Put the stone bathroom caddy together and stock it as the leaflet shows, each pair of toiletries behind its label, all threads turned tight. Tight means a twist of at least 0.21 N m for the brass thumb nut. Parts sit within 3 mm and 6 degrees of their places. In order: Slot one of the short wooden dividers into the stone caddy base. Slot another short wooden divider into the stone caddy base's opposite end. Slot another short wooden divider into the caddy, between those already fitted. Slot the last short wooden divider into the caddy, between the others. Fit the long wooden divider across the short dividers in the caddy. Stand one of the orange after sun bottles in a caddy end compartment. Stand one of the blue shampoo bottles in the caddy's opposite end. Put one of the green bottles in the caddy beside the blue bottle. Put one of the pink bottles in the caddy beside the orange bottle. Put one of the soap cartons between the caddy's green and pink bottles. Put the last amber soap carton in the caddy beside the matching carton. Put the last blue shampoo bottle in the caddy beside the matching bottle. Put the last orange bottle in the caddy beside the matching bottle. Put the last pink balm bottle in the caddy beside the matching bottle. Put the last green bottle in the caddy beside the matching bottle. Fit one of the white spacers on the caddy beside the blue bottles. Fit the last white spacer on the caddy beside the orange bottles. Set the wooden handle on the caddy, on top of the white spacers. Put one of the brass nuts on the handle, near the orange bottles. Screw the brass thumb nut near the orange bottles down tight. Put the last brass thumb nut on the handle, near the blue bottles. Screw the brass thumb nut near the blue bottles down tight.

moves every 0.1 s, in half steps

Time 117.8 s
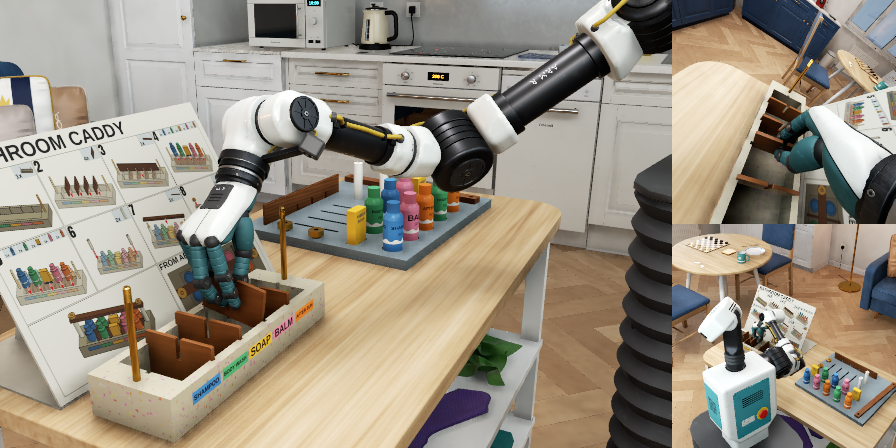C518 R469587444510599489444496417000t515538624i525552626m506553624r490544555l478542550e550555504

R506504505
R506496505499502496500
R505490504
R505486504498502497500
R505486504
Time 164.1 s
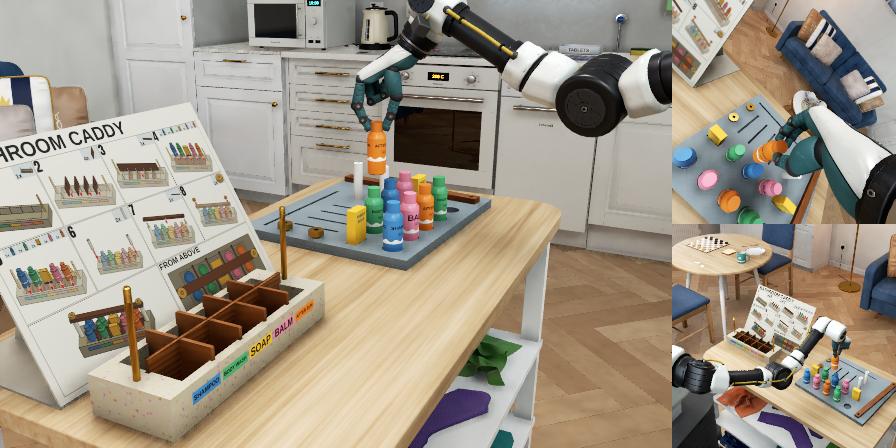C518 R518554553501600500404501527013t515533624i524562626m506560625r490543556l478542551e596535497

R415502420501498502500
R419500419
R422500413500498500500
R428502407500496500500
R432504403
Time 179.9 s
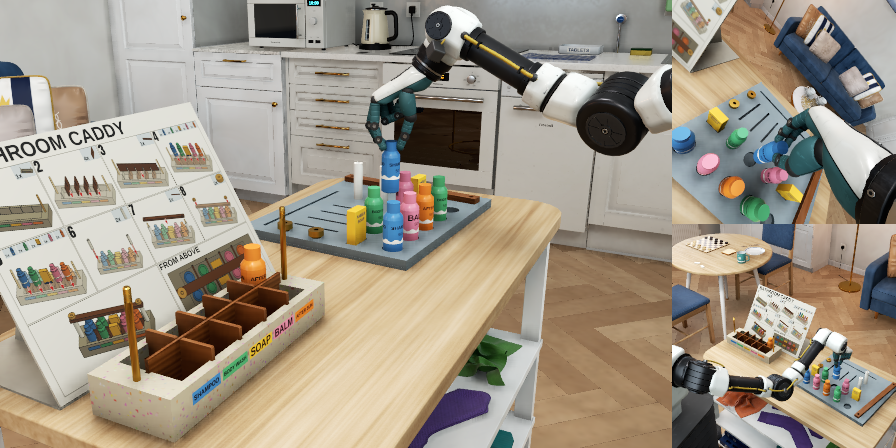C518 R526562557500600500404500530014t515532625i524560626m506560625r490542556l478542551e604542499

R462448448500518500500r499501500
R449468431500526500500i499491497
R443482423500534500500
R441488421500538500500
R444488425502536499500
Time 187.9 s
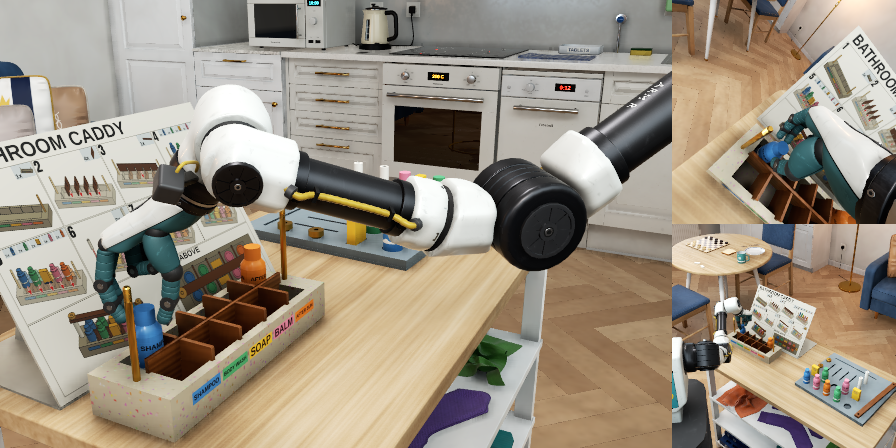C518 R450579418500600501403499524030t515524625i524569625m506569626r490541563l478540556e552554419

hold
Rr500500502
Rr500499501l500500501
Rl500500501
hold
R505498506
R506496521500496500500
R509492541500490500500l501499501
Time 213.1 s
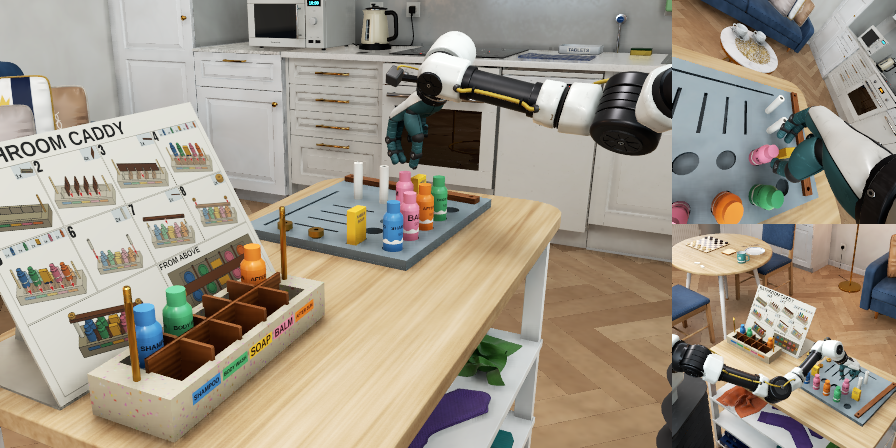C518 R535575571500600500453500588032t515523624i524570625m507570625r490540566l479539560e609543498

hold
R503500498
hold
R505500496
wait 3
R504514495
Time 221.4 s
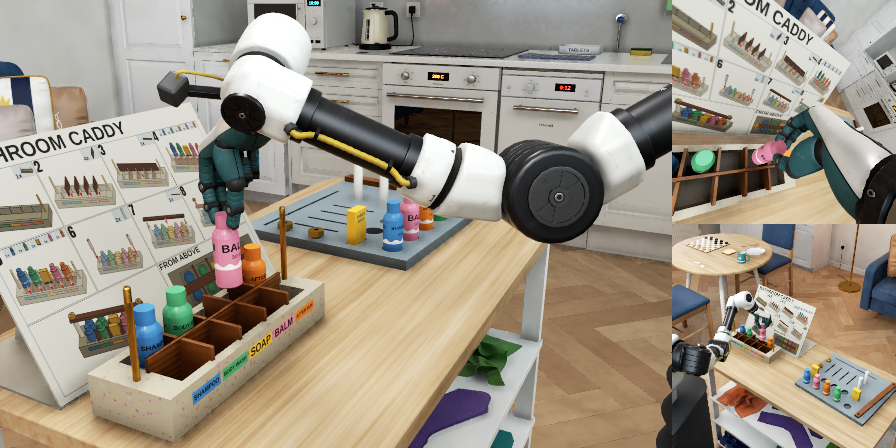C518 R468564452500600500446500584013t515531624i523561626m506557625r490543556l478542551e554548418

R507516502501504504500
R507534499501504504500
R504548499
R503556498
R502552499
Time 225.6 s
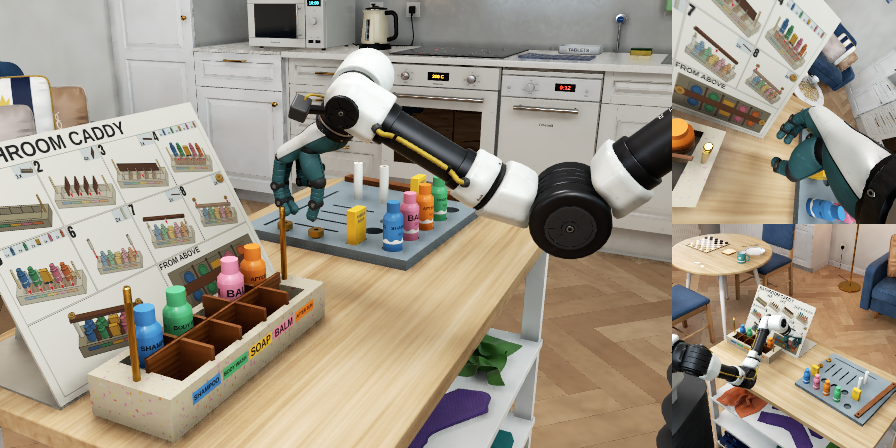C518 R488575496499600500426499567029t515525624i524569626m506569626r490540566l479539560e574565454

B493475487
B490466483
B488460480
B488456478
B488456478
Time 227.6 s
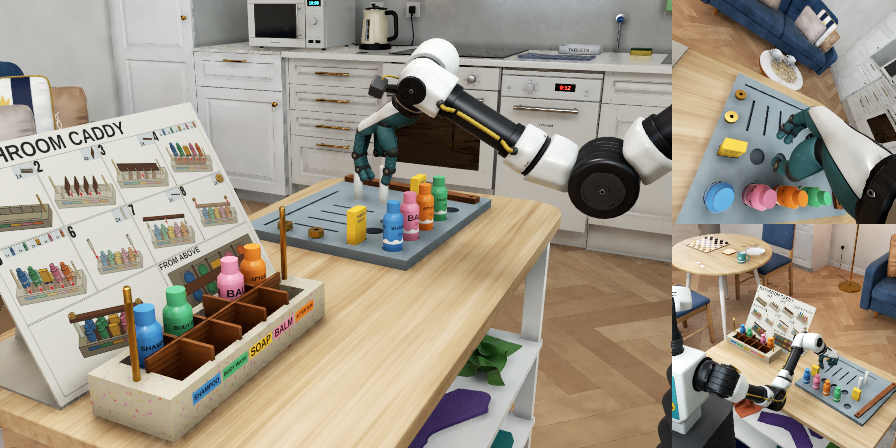C518 R519575544498600500435499576029t515525624i524569626m506569626r490540566l479539560e599564492

R509500511500498500500
R518498526500496500500
R530496545500492500500
R538496559500488500500
R549494576502482499500
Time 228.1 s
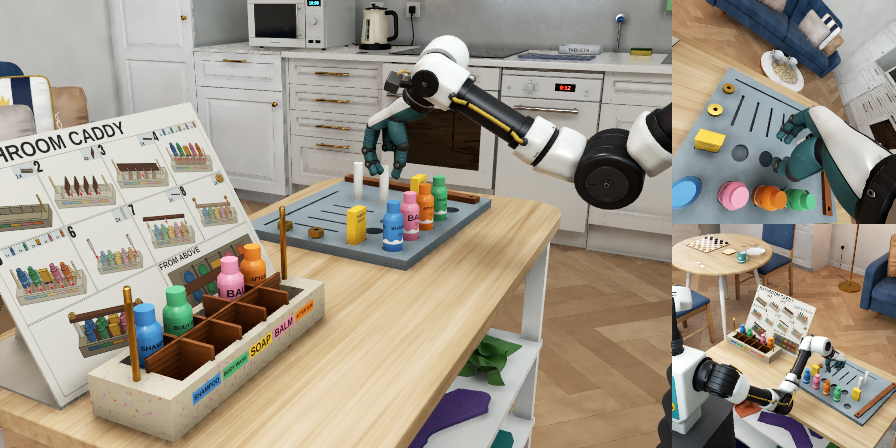C518 R525575555499600499430500571029t515525624i524569626m506569626r490540566l479539560e605563500

R557494590502478499500
R562492596500474500500
R561492597500474500500
R555500587500480500500
R547508573501484502500
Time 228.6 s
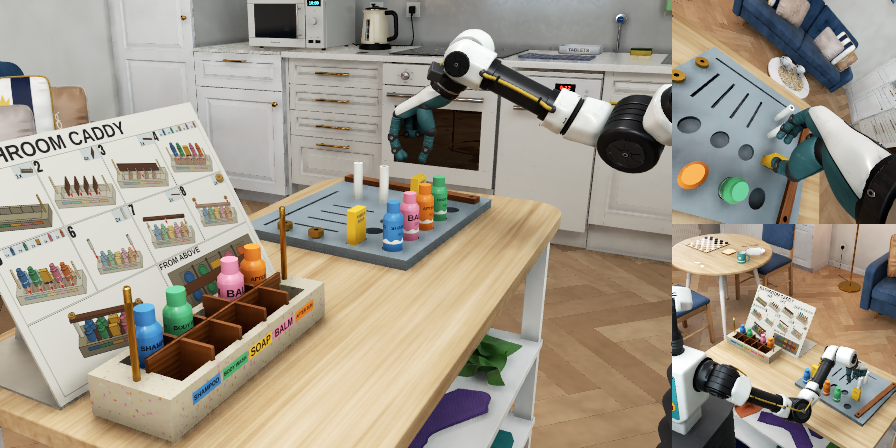C518 R539574578500600499417500556029t515525624i524569626m506569626r490540566l479539560e620554520

R532522548501490502500
R519530528
R509530508502498499500
R504520502
hold
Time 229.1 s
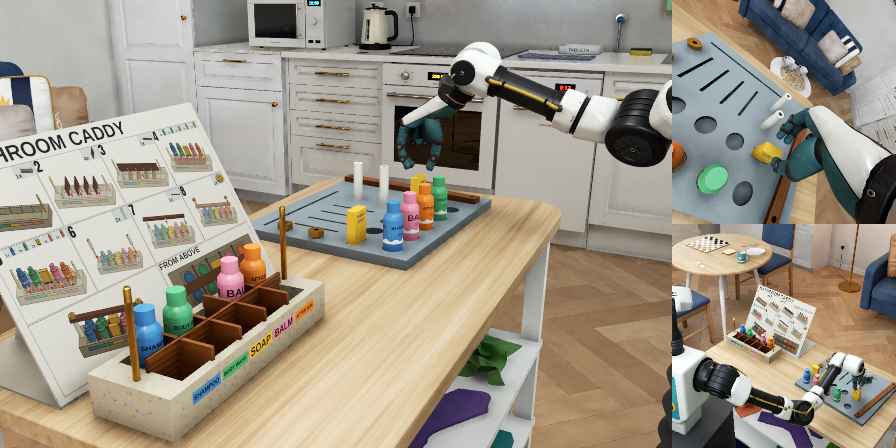C518 R543580584500600500415500552029t515525624i524569626m506569626r490540566l479539560e624553523

R500504497
R500502497
hold
hold
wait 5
R502508496
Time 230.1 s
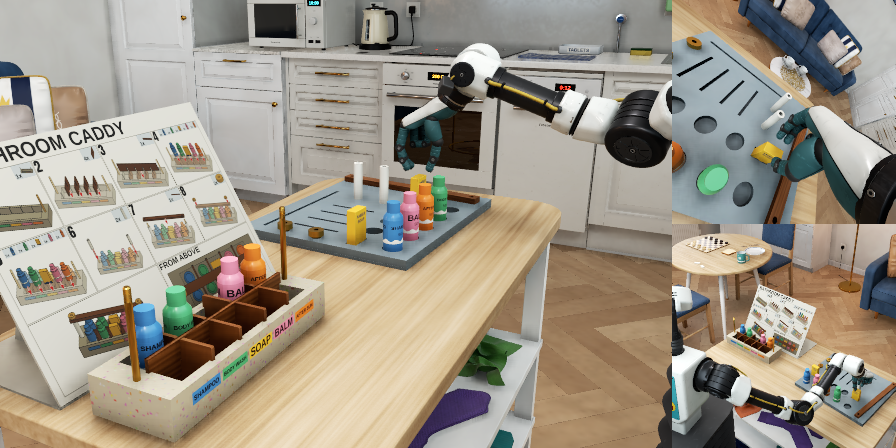C518 R543580584500600500415500552029t515525624i524569626m506569626r490540566l479539560e624553523

R502516499498498501500
R502526499
R502530499
R502528496
R503520498
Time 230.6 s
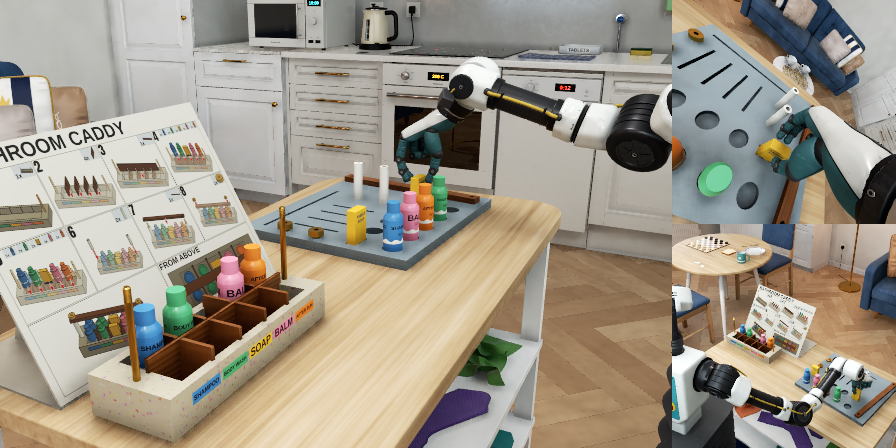C518 R543587584500600499414500552029t515525624i524569626m506569626r490540566l479539560e624554522

hold
hold
R500500497
Rt500504501i500494500m500494500
hold
Rt500505500i500494500m500494500
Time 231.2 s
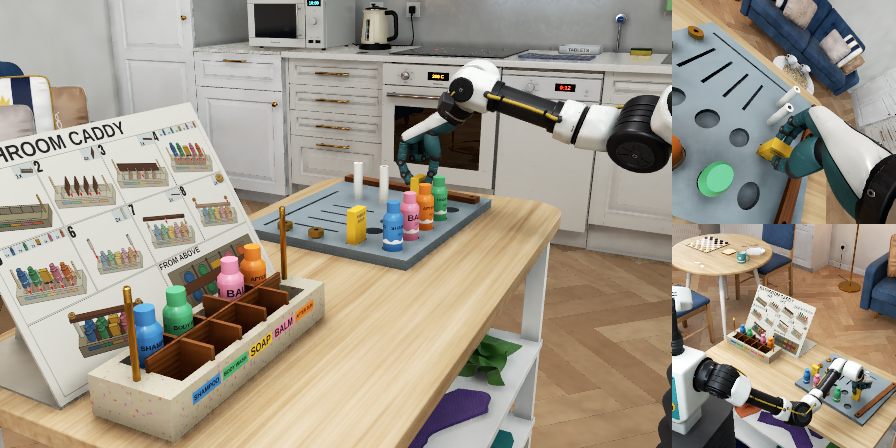C518 R543587584500600500414500552021t515528625i524564626m506563626r490540566l479539560e625555521

Rt500506500i500494500m500494500
Rt500506500i500494500m500494500
Rt500503500i500493500m500494500
Rt501505498i499497499m500498498
Rt501511496i499496498m499497497r500500498l500501498
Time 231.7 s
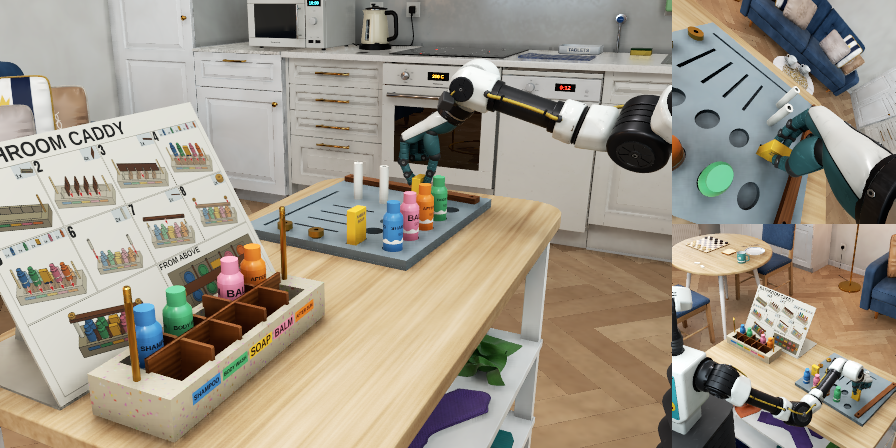C518 R543587584500600500414500552015t515529625i524559626m507559626r490540566l479539560e625555521

Rt502517494i499495497m499495496r500500497l501500497
Rt502515495l501500497
Ri499493497m500493497r500500497l501501497
Rt501513496r500500497l501500497
Ri498492498l500500498
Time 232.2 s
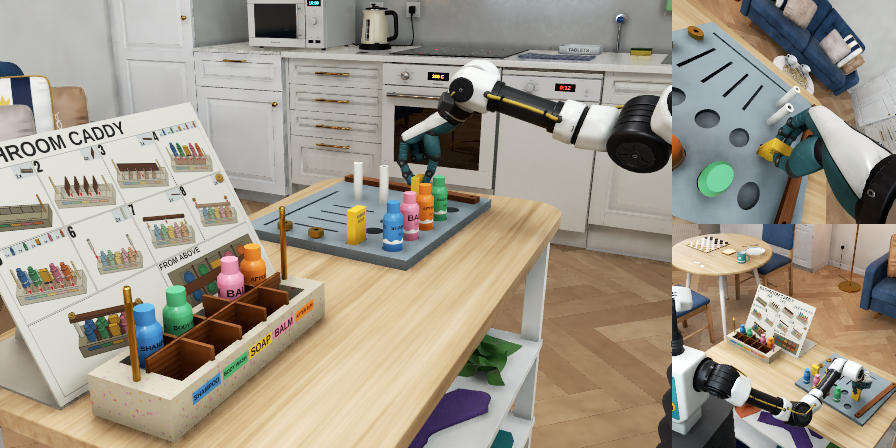C518 R543587584500600500414500552013t515532624i524560625m506560625r490540561l479540555e625555521

Rr500500497l500500498
hold
R502496499r500501497l500501498
R502484499
R500468497
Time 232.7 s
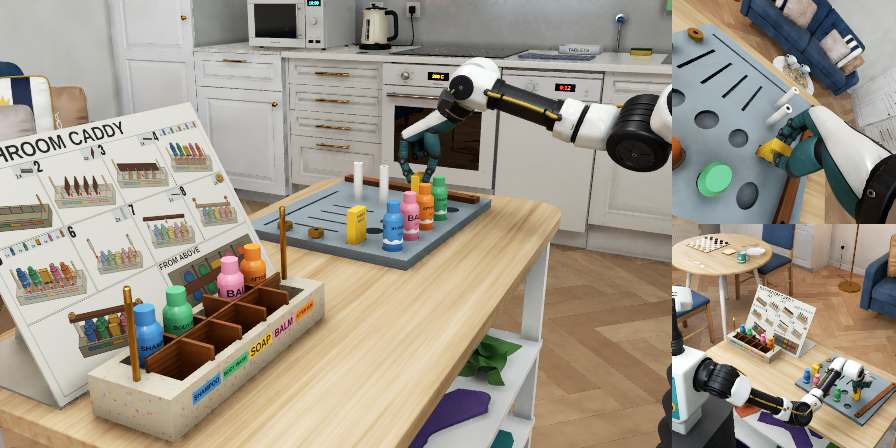C518 R543586584500600500414500552013t515532624i524560626m507560625r490541558l479540553e625554522

R498450491r500501498l500501498
R491440482
R472448458500504500500
R453462433500506500500r499502499
R438472411500510500500
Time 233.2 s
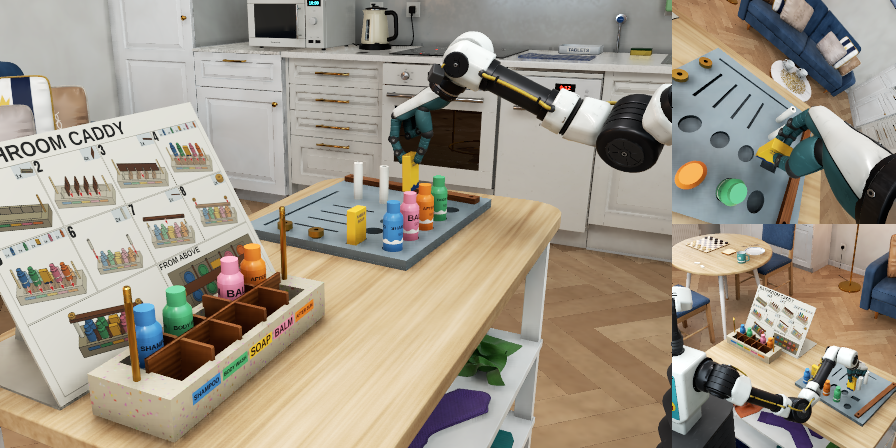C518 R536574575499600500416500554013t515532624i524560626m507560625r490542556l478541551e620554520

R432472406500512500500
R431476404500512500500
R432476406500510500500
R440478413502510499500
R448480424502508499500
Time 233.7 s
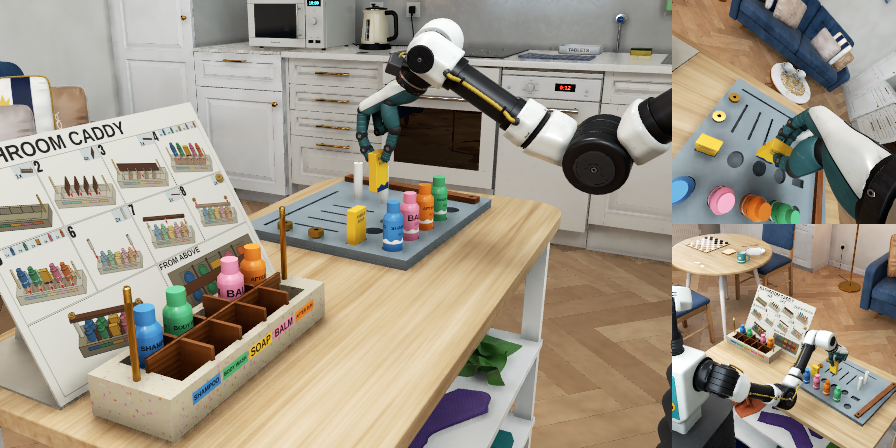C518 R519568552499600500422499562013t515532624i524560626m507560625r490543556l478541551e601558503

R456484438499506498500
R469488453
R482494474500502500500
hold
R500500497
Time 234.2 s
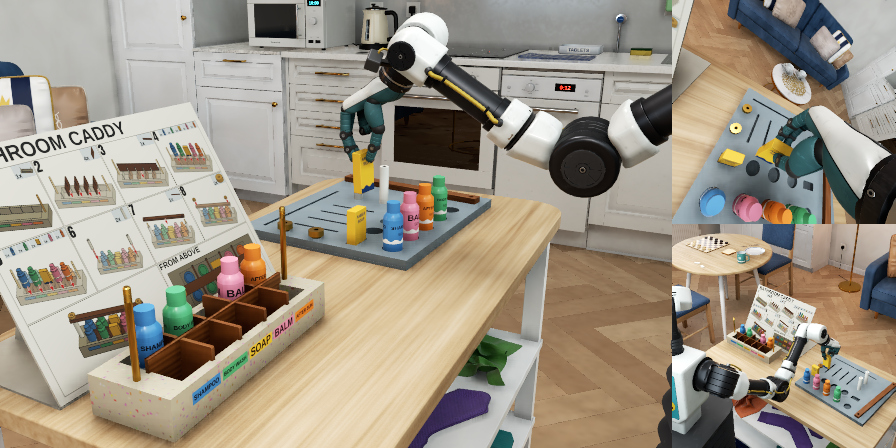C518 R513566544500600500423500564013t515532624i524560626m507560625r490543556l478541551e593557494

hold
hold
B500500504
B500500516
B500500533
B500500549
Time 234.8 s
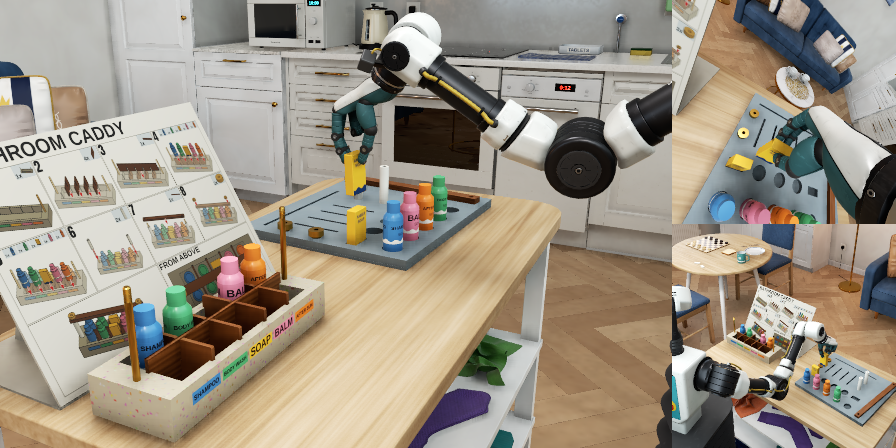C518 R507566539500600500420500560013t515532624i524560626m507560625r490543556l478541551e589557492

B500500561
B500500569
B499500570
B498500567
B498501558
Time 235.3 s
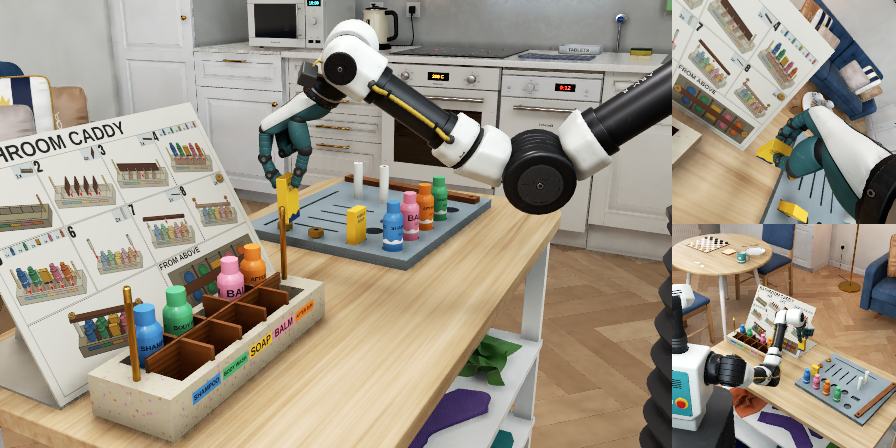C518 R480567505501600499408501540013t515532624i524560626m507560625r490543556l478541551e572558477

B499501545
B500501529
hold
hold
hold
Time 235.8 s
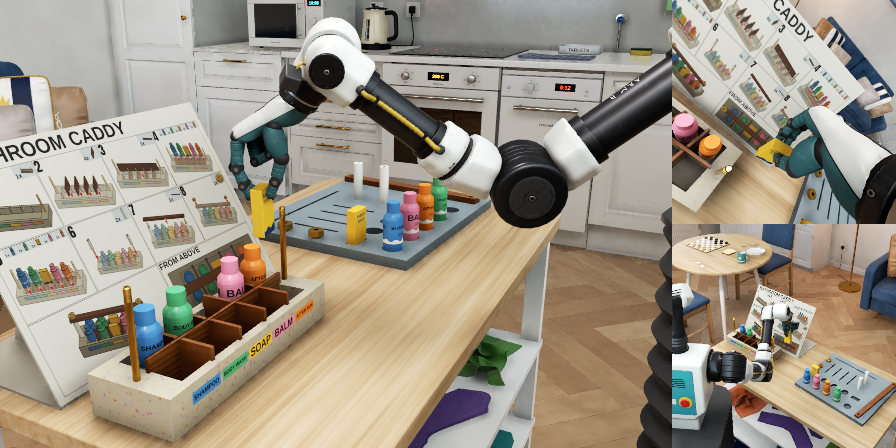C518 R474566488500600500405500532013t515532624i524560626m507560625r490543556l478541551e567559468

hold
hold
Rt502513497i499492497m499494498
hold
hold
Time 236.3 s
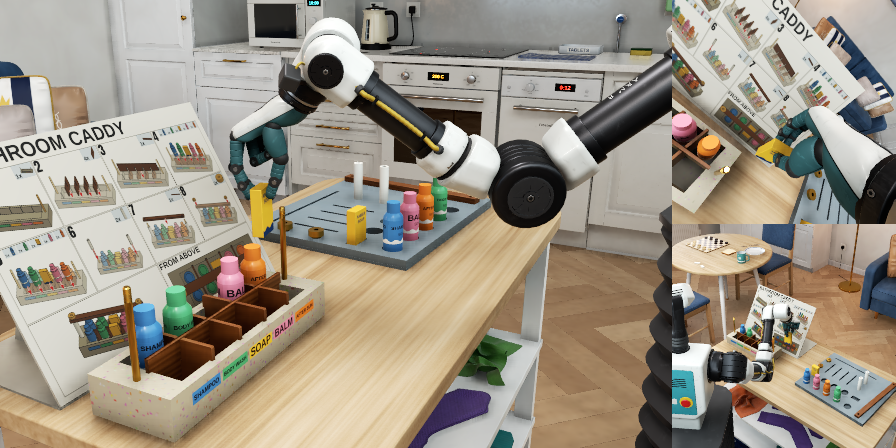C518 R474566489500600500405500532013t515531624i524559626m506560625r490543556l478541551e567559469

hold
R500492487500502500500
R494484472
R484476454500502500500
R478472436500504500500
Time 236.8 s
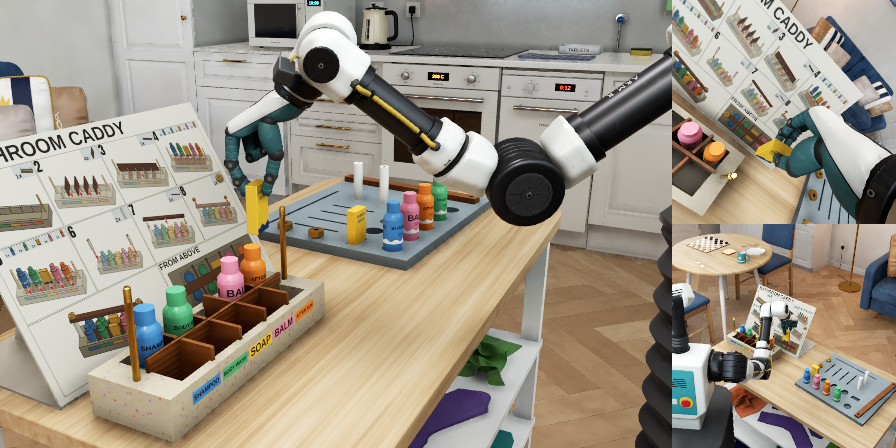C518 R472563485500600499406500533013t515531625i524559626m506560625r490543556l478541551e565557464

R472468418501506502500
R469470402501508502500
R471482391502510499500
R473492384502512499500
R478504383501510502500
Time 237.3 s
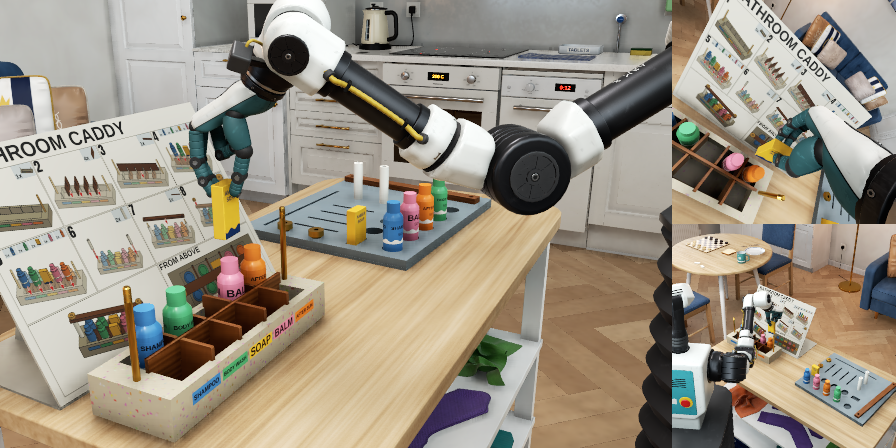C518 R464557461500600499409501541013t515531625i524559626m506560625r490543556l478541551e559547444

R484510388501508502500
R492526405501506502500
R498540428500506500500
R501550459
R503544485
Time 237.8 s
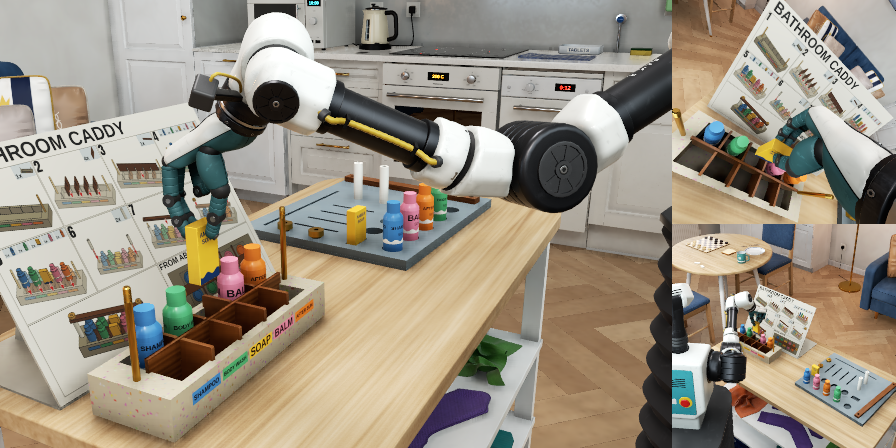C518 R461564441500600499411501547013t515531625i524559626m506560625r490543556l478541551e561544431

R503532498
R504520499
R503508498
R505504496
hold
hold
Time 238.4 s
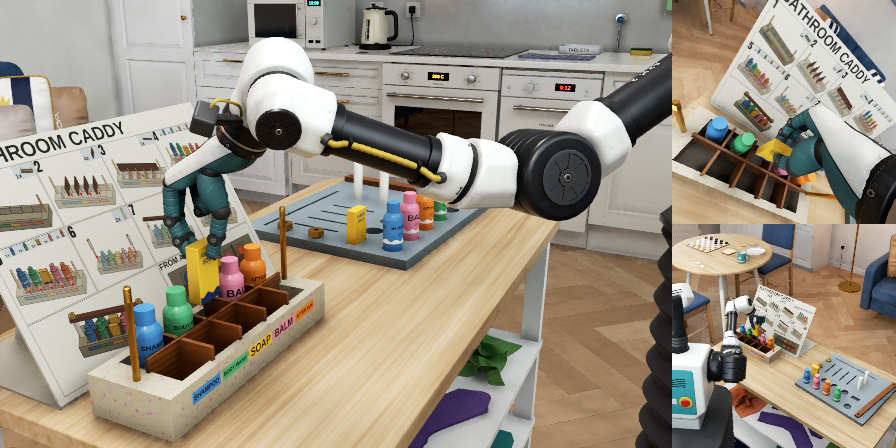C518 R461569441500600499411500547013t515531625i524559626m506560625r490543556l478541551e562546432

R503500498
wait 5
R503508498500502500500
R503518498500504497500
R503536498500504497500
R503546498
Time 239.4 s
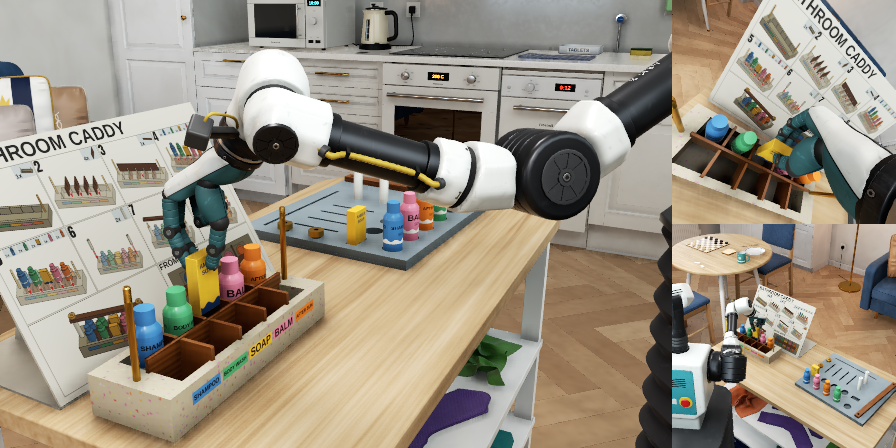C518 R461574441502600499413502549013t515531625i524559626m506560625r490543556l478541551e562546432

R505556496
R505552496
R505542496
R505526496t501511497i499494498m500496499
R506514498t500504499i499498499m500499499
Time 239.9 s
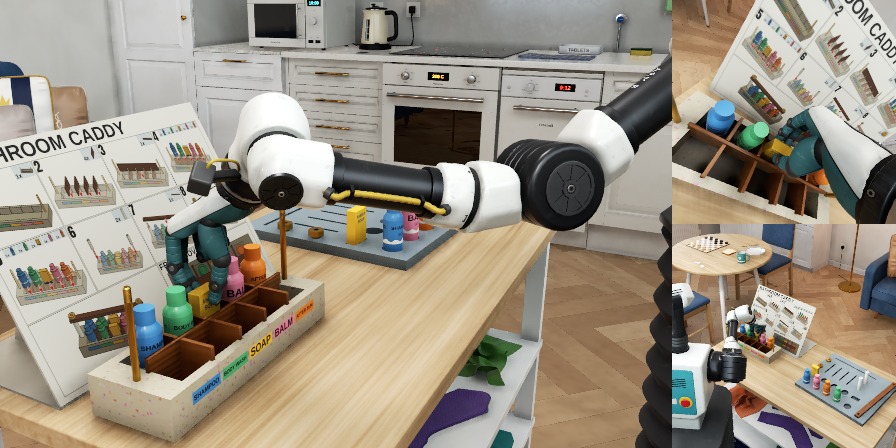C518 R461584441501600499413502549013t514531625i524559626m506560626r490543556l478541551e563549433

Rt500499500i500501500m500501500
Rt500497500i500503500m500503500
R505500496t500495500i500505500m500505500
Rt501495500i500507500m500506500r500498504l500500503
Rt501498500i500505500m500504500r500499504l500499503
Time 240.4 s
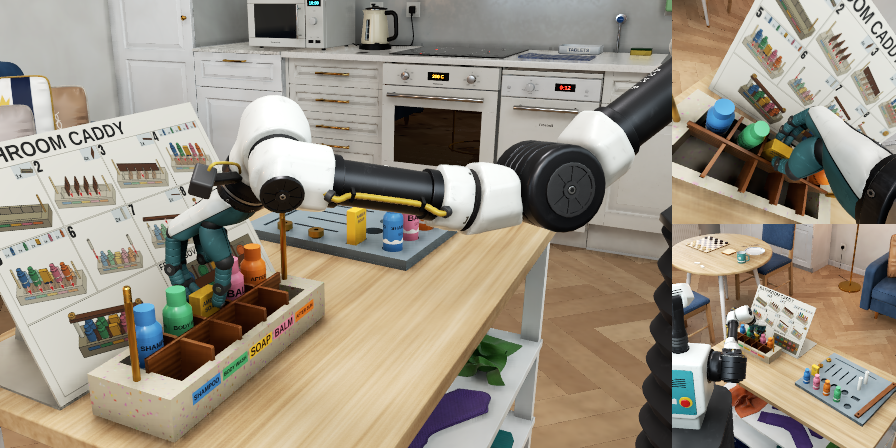C518 R461585441501600499413502549025t515525625i524566626m506566626r490542558l478541552e564550433

Ri500502500r500498507l501498506
Rt500501500r500500504l500499503
Rt500501500r500500504
Rr500500502l500500502
Rr500500502
Rr500500502
Rl501500502
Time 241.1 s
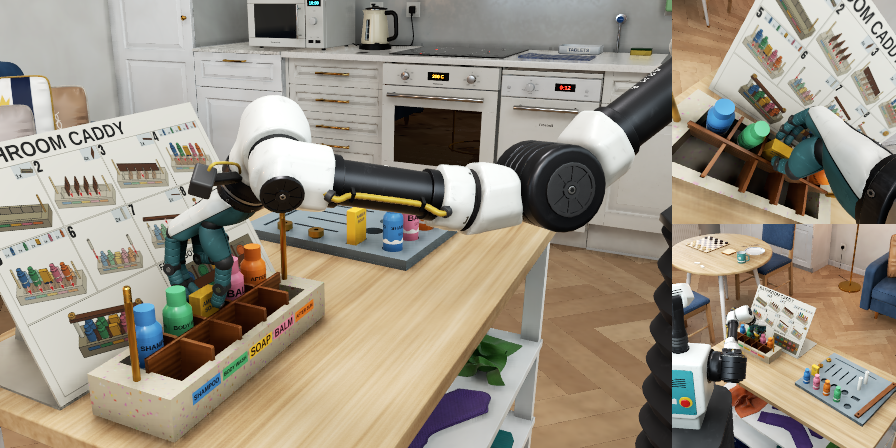C518 R461585441501600499413502549025t515526625i524567626m506567626r490541565l478540558e564550433

R504492499r500499501
R508480504r500499501
R513464513500496500500
R518452524500490500500
R526440540501484502500t500489500i500511500m500511500
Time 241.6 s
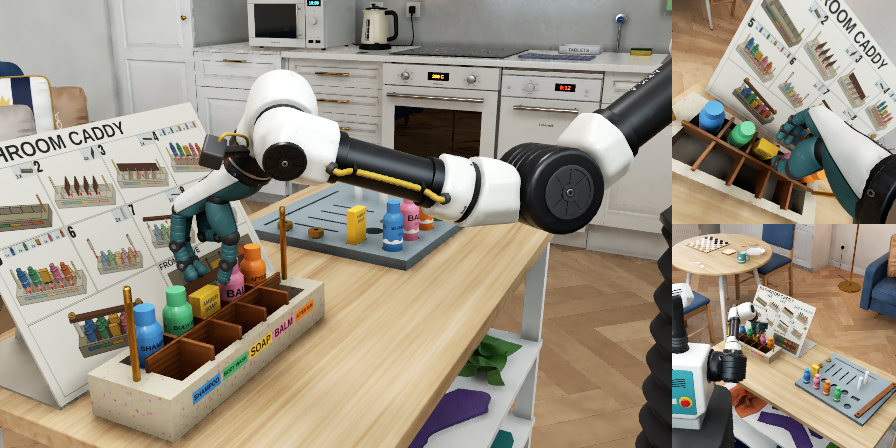C518 R463577445501600498411502545026t515526625i524567626m506567626r490540566l479540559e564551434

R537436557501476502500t500488500i500512500m500512500
R545434571502470499500
R549434579502464499500
R547444580500460500500
R545462577500458500500
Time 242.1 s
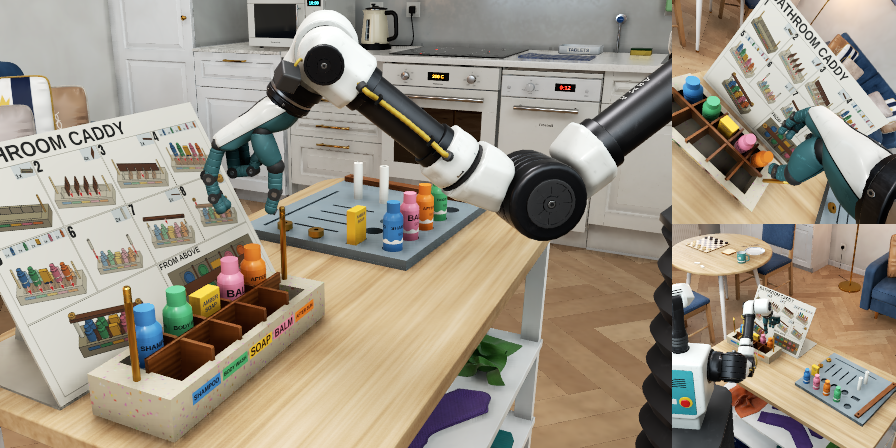C518 R474562464501600499402501518049t515515625i524579626m506579626r490540566l479540559e565557448

R545480574502460499500
R544496570502460499500
R543506568500460500500
R542512566500460500500
R542516566500458500500
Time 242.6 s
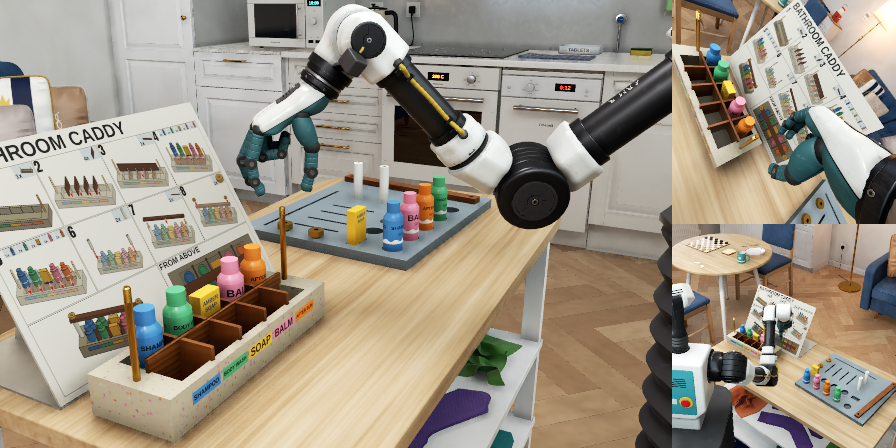C518 R484562482501600500401501483049t515515625i524579626m506579626r490540566l479540559e571561475

R540518565500458500500
R540520565500460500500
R540520568498460501500
R541520569497462500500
R544518572499462498500
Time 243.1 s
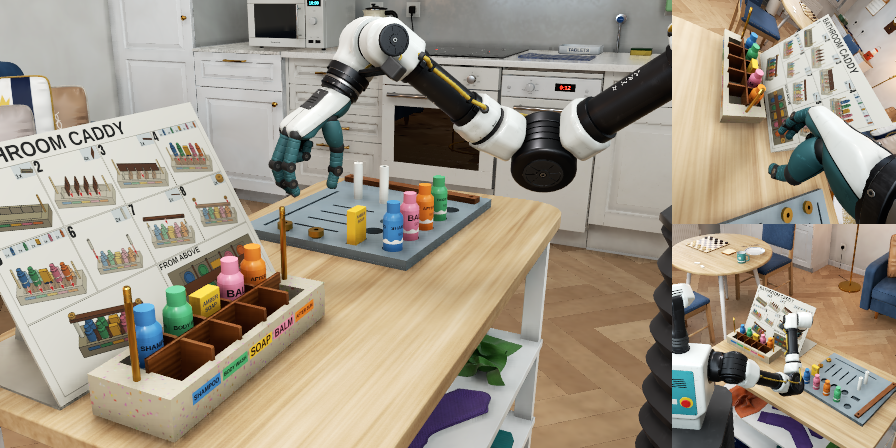C518 R493567500501600501414501450049t515515625i524579626m506579626r490540566l479540559e584556505

R546518576500460500500
R549518579498460501500
R552520583498462501500
R554520589498464501500
R555520587500466503500
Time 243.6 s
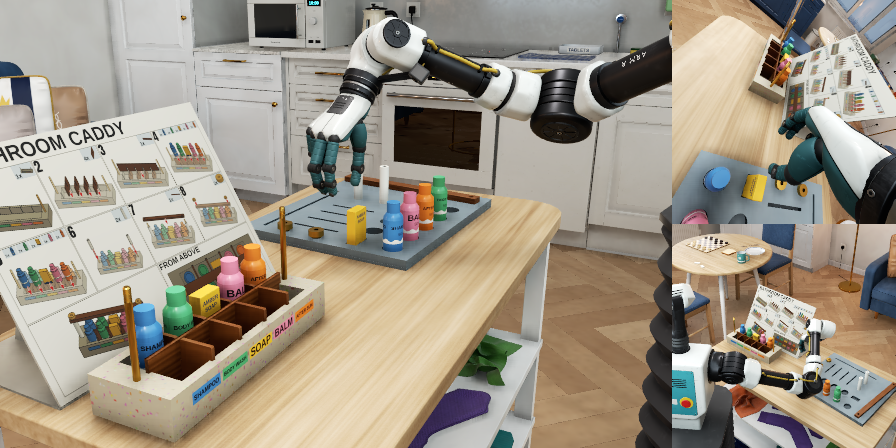C518 R504571518500600501434501425049t515515625i524579626m506579626r490540566l479540559e597542524

R550520578500472503500
R541524559501480502500
R529530538500488500500
R519528518
R513520507
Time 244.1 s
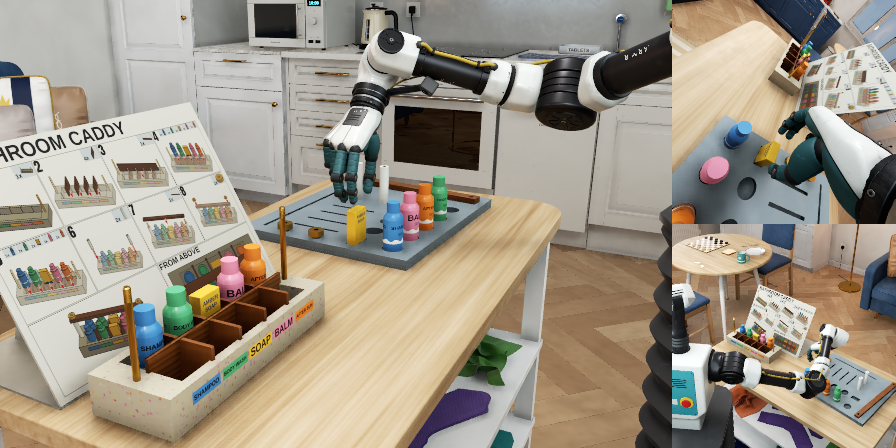C518 R511578531500600499447499415049t515515625i524579626m506579626r490540566l479540559e600537527

R510508503504502502500
R508502501
R508498501
hold
hold
R507504502501504502500
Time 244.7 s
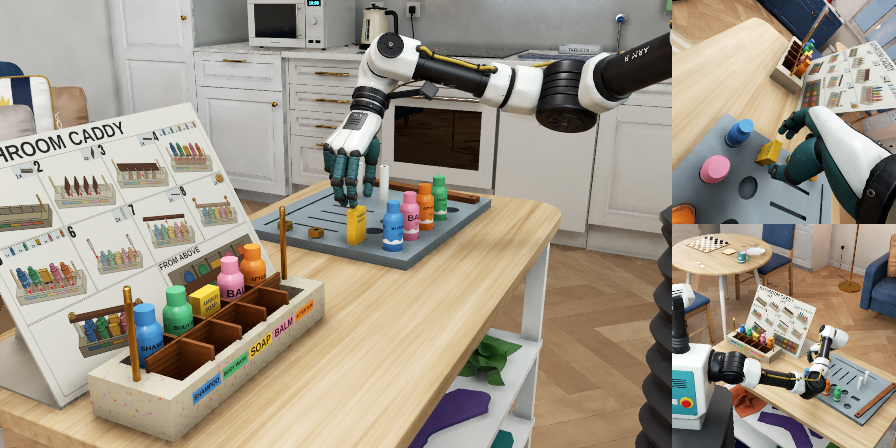C518 R511580531500600500447500415049t515515625i524579626m506579626r490540566l479540559e600538527

R504514502501506502500
R504522502
R507526502
R508522501
R508516501
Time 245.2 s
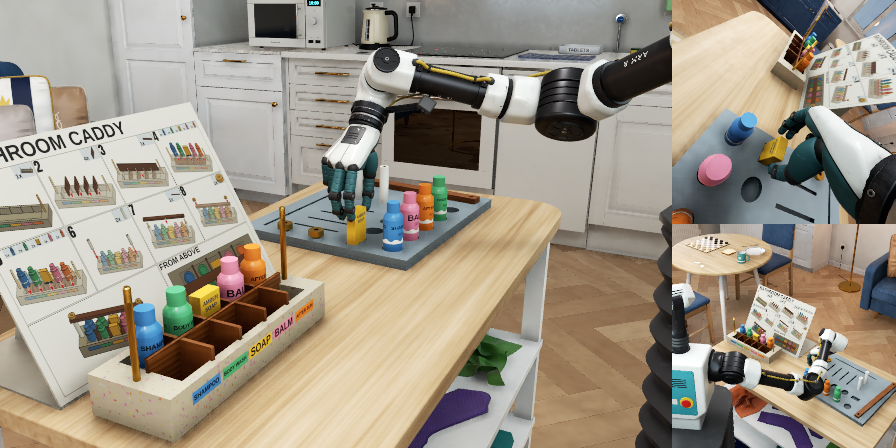C518 R510586531501600500446500416049t515515625i524579626m506579626r490540566l479540559e599541525

R508506501
hold
hold
Rt500507500i500495500m500494500
hold
Ri500494500m500494500
